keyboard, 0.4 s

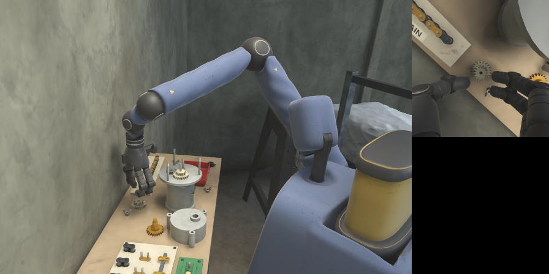R -222 629 1012, 0 100 1, 63 0 -78, 36, tips 0 -30 159, 15 29 160, -15 29 160. Base. Camera 695, 1 38 93, 100 -4 0

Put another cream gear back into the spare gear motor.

> f9 s1
